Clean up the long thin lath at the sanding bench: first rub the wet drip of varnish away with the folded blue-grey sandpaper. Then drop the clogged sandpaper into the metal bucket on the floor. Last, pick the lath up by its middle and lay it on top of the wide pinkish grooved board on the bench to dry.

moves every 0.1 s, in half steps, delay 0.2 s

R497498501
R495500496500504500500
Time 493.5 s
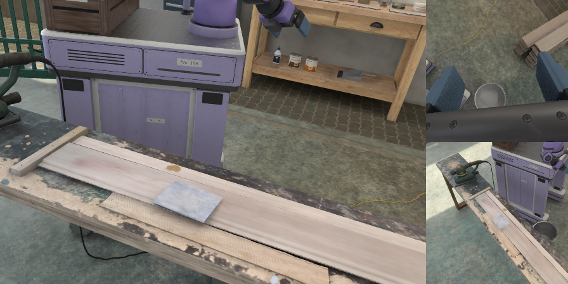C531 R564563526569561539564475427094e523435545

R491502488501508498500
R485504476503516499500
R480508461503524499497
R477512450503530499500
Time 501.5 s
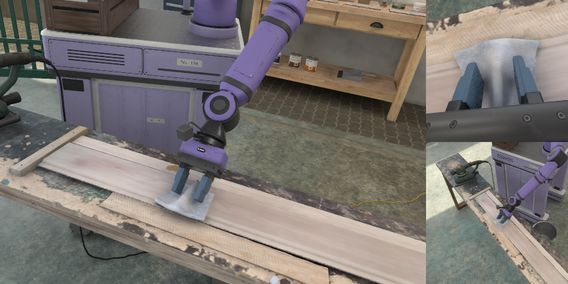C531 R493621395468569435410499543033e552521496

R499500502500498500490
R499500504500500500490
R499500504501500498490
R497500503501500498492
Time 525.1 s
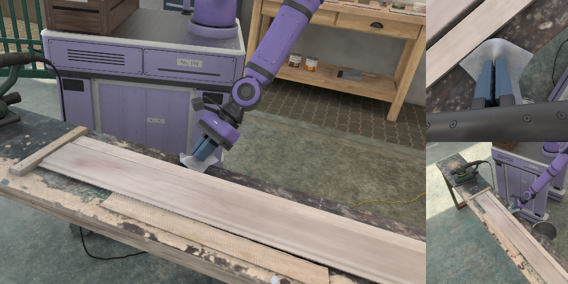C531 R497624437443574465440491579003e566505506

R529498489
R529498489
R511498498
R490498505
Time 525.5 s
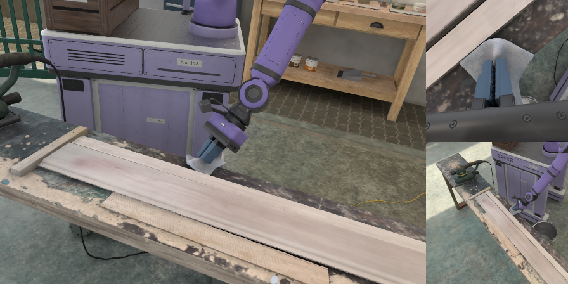C531 R502624435443574465440491579003e565504506

R468498514
R453498520
R447498524
R448498522
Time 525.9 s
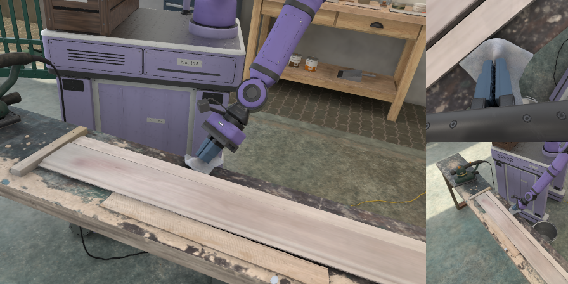C531 R498624437443574465440491579003e566505506

R455494520
R463490521
R479482518498496499500
R491474514498494499500
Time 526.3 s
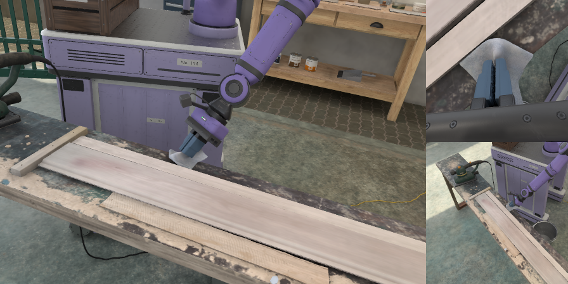C531 R488623441443574465440491579003e566507506

R499462521497490497500
R504454531495484496500
R511452540493478495500
R519456543492476497500
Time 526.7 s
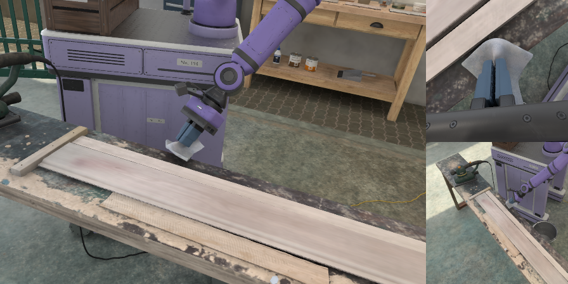C531 R487617445447575460435494576003e571507510

R521460543494478498500
R520466539494480498500
R514474528496484499500
R509484518498490499500
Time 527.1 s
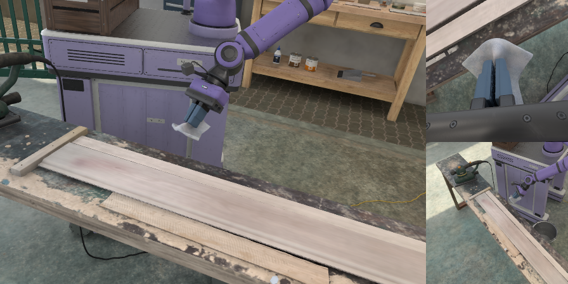C531 R492607454457573447422499562003e590514524

R503492510
hold
R499498502500498500500
hold
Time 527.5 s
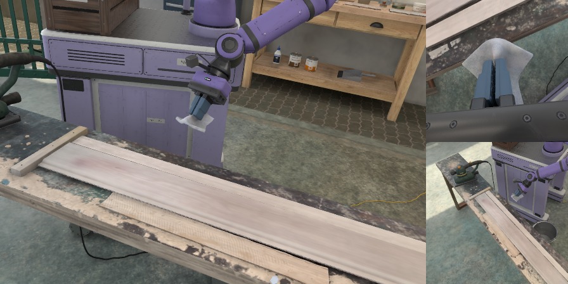C531 R494605457460573445419500559003e592515527

hold
hold
hold
hold
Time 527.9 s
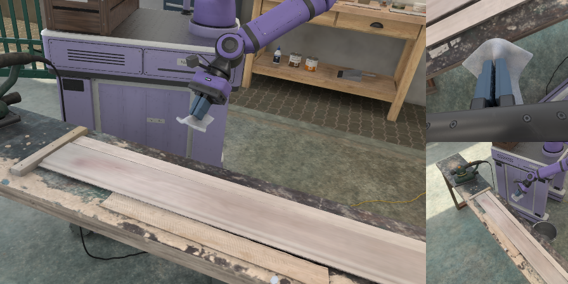C531 R494605457460573445419500558003e593515527

hold
hold
hold
hold
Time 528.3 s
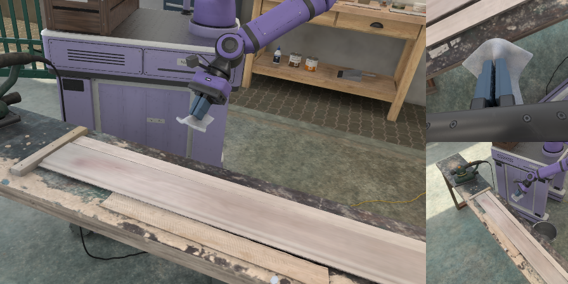C531 R494605457460573445419500558003e592515527

hold
hold
hold
hold
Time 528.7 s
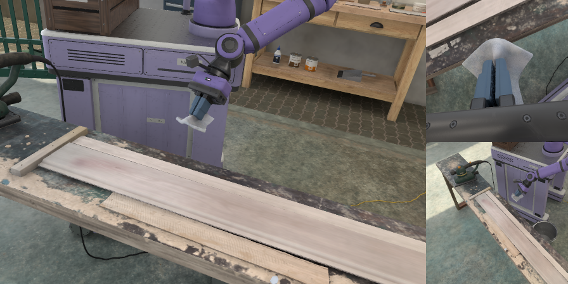C531 R494605457460573445419500558003e592515527

hold
hold
hold
hold
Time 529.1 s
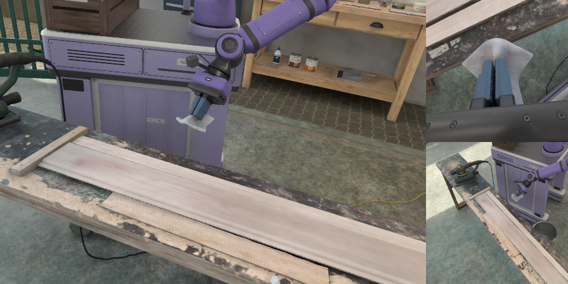C531 R494605457460573445419500558003e592515527

hold
hold
hold
hold
